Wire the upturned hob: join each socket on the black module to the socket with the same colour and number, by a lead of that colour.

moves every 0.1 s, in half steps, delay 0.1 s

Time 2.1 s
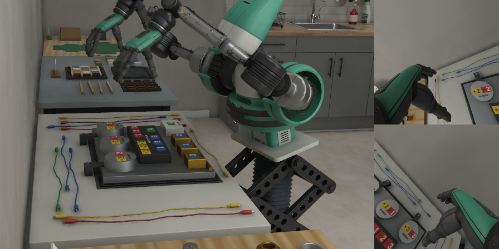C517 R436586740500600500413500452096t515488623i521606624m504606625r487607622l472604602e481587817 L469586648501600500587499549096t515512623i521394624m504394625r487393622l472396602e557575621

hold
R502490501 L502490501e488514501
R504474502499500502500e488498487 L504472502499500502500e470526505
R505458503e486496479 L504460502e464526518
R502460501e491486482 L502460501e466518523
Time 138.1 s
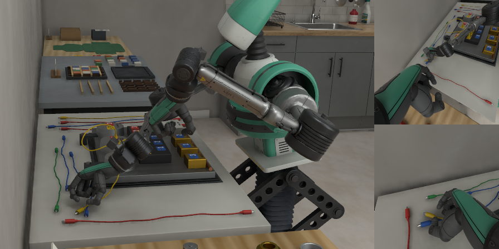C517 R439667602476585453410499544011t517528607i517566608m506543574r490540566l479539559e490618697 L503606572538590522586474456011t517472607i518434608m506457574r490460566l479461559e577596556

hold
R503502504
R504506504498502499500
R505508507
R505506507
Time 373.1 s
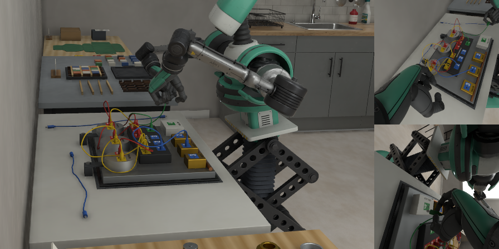C517 R487637773490577437598497480001t518535606i520556608m506545563r490543556l478542551e510600876 L497606647538590523586474457012t517472606i518434607m507456574r490460566l479461560e574591630

R533518431469488504500
R523522451484494501500
R512520472
R504512488t501508496i500493496
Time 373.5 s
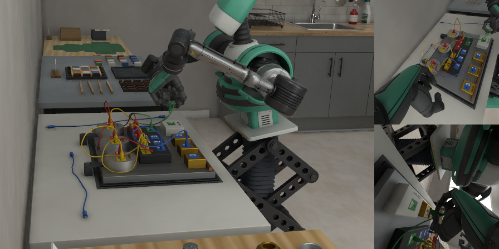C517 R494640760493562422599496488001t518535606i520556608m506545563r490543556l478542551e506606873 L497606646538590523586474457012t517472606i518434607m507456574r490460566l479461560e574591630

Rt501505498i500495498l500500499
Rt501504498i500496498r499500500l501500500
Rm500500501r499500501
hold
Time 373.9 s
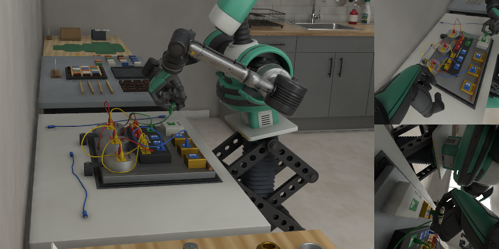C517 R494641759493562422599496488001t518535606i519556608m506545563r490543556l478542551e506606872 L497606647538590523586474457012t517472606i518434607m507456574r490460566l479461560e574591630

Rr500500501l500500501
R500500500
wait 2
R500500500
R502512501496500498500
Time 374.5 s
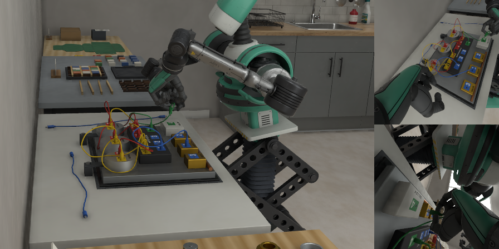C517 R494642759493562422599496488001t518535606i519556608m506545563r490543557l478542552e505607872 L497606647538590523586474457012t517472606i518434607m507456574r490460566l479461560e574591630

R504530504488502496500
R504538504485502495500
R504532504487500495500
R504522502492500498500
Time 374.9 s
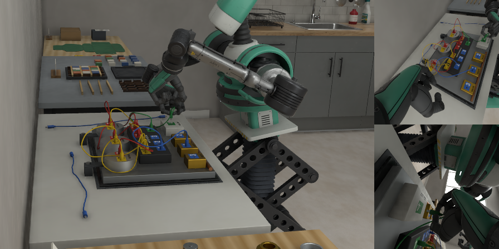C517 R495647759495556417599492488001t518535606i519556608m506545563r490543557l478542552e508608874 L497606647538590523586474457012t517472606i518434607m507456574r490460566l479461560e574591630

R502516501
R500512500
R500510500
R500508500m500500501
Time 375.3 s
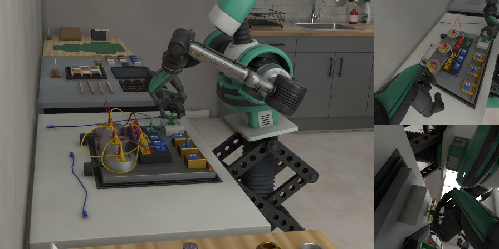C517 R495650759495554416599491488001t518535606i519556608m506545563r490543557l478542552e508609874 L497606647538590523586474457012t517472606i518434607m507456574r490460566l479461560e574591630

Rt501505498i501495498
Rt502506498i501494497m501500500r500500499l500500499
Rt502507497i501493496m500500499
Rt502508497i501492496
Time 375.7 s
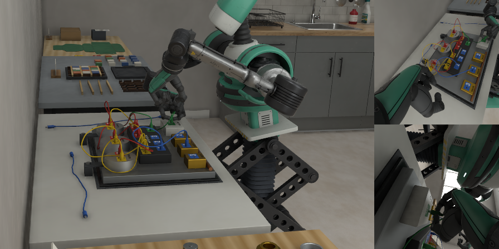C517 R495651759495554416599491488001t517535606i519556608m507545564r490542557l478542552e508609874 L497606647538590523586474457012t517472606i518434607m507456574r490460566l479461560e574591630

R497506501501500498500t503515492i503486492m500500501r500500501l501500501
R496512503504500493500t504524485i505479485
R496518503505500491500t505527481i506476480m500500501l501500500
R498520504505500489500i506475480m500500499r500501499
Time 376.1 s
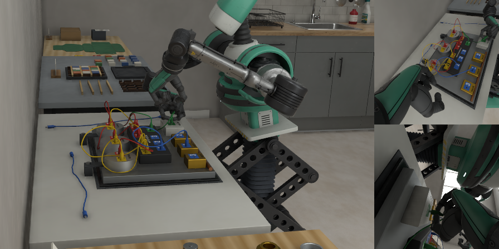C517 R495651760496555417599488488000t516536605i518557608m507545564r490542557l478542552e508610873 L497606646538590523586474457012t517472606i518434607m507456574r490460566l479461560e574591630

R498522504505500489500
R499522502504498488500
R499522502505498491500
R499520502
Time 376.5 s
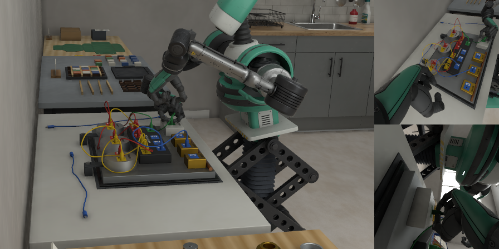C517 R495653760501557418598482488000t513538604i518558608m506545563r490543556l478542551e506612871 L498606647538590523586474457012t517472606i518434607m507456574r490460566l479461560e574591630

hold
hold
R500522500
hold
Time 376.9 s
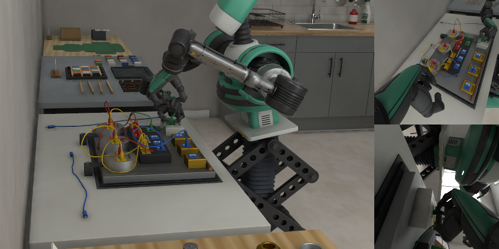C517 R495654760502558419597481488000t512538604i518558608m506545563r490543556l478542551e506612871 L498606647538590523586474457012t517472606i518434607m507456574r490460566l479461560e574591630

R500510500
R499496502500500500500t509523484
R500494500t508517491i505480486m500500502r500499501l500500501
Rt505503498i501495495m500499507r500498506l501498505
